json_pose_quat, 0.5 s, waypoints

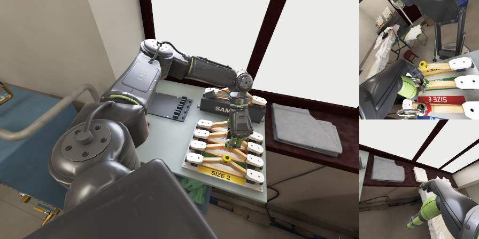R 579 -113 399, 0 0 -100, 100 0 0, 96, tips 15 -12 123, 21 106 124, 4 106 125, -13 107 122, -28 104 102. L 436 234 124, 0 0 -100, 54 84 0, 16, tips 15 -30 124, 24 -62 126, 6 -60 125, -10 -43 56, -22 -42 51. Base. Head 54 48. Camera 71 65 638, 39 54 -74, 81 -59 0
{"right": {"position": [0.579, -0.113, 0.399], "rotation": [0.000, -0.707, -0.707, 0.002], "gripper": 0.096, "thumb": [0.015, -0.012, 0.123], "index": [0.021, 0.106, 0.124], "middle": [0.004, 0.106, 0.125], "ring": [-0.013, 0.107, 0.122], "little": [-0.028, 0.104, 0.102]}, "left": {"position": [0.436, 0.234, 0.124], "rotation": [0.003, 0.284, 0.959, -0.001], "gripper": 0.016, "thumb": [0.015, -0.030, 0.124], "index": [0.024, -0.062, 0.126], "middle": [0.006, -0.060, 0.125], "ring": [-0.010, -0.043, 0.056], "little": [-0.022, -0.042, 0.051]}, "base": [0.000, 0.000, 0.000], "head": [0.944, 0.833]}

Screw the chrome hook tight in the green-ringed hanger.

{"left": {"position": [0.434, 0.232, 0.124], "rotation": [0.000, 0.754, 0.657, 0.003], "gripper": 0.001, "thumb": [0.017, -0.055, 0.115], "index": [0.021, -0.047, 0.121], "middle": [0.005, -0.051, 0.121], "ring": [-0.010, -0.043, 0.055], "little": [-0.021, -0.041, 0.051]}}
